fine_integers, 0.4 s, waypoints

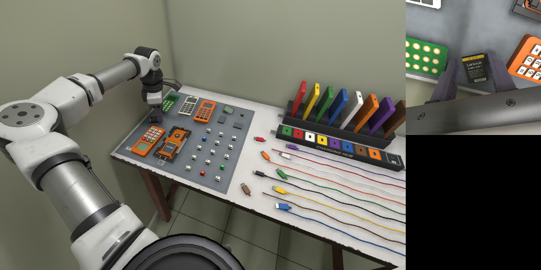R 828 5 27, 0 0 -100, -99 10 0, 40. Base. Camera 247 -20 514, 66 -17 -74, -25 -97 0
82768,537,2718,21023,-23291,22,4041,0,0,0

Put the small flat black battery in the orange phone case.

82962,875,2672,21002,-23473,60,4041,4,-8,2
